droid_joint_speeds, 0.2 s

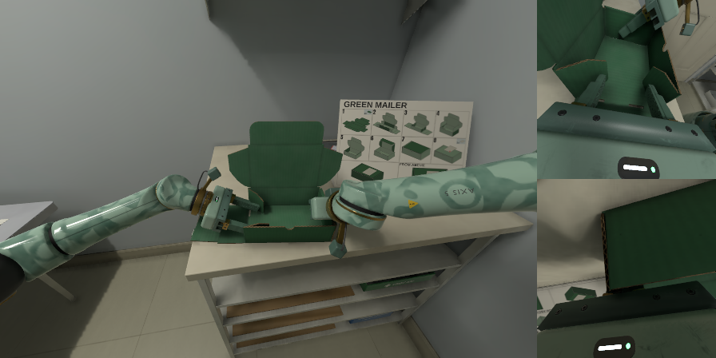R joints 129 29 -120 115 -147 71 -105, 616 -103 859, 67 8 -74, -12 99 0, 9. L joints 77 49 -65 100 -74 53 -72, 570 84 860, 11 -90 -41, -99 -12 -2, 70. Torso joints 163. Base. Head 6 34. Camera 239 9 1212, 82 9 -56, 11 -99 0

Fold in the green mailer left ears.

[0.00, 0.00, 0.00, 0.00, 0.00, 0.00, 0.00, 1.00, 0.25, 0.29, -0.06, 0.03, -0.11, 0.39, 0.00, 0.36, 0.000, 0.000, 0.000, 0.00, 0.00, 0.00]
